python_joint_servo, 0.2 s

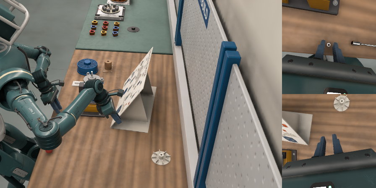R joints 90 88 -83 126 -110 78 56, 427 -403 184, 47 -15 -87, -29 -96 0, 20. L joints 59 18 -94 132 -144 94 73, 276 -25 27, 33 -24 -91, -59 -81 0, 23. Torso joints 337. Base. Camera -164 -1517 1211, 44 69 -57, 86 -50 6
right.servo_j([1.568, 1.538, -1.449, 2.191, -1.928, 1.369, 0.975])
right.gripper.move(0.020)
left.servo_j([1.025, 0.316, -1.633, 2.312, -2.519, 1.635, 1.282])
left.gripper.move(0.023)
torso.move(0.337)
base.move(0.000, 0.000, 0.000)

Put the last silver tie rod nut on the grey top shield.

left.servo_j([1.014, 0.316, -1.648, 2.285, -2.540, 1.610, 1.272])
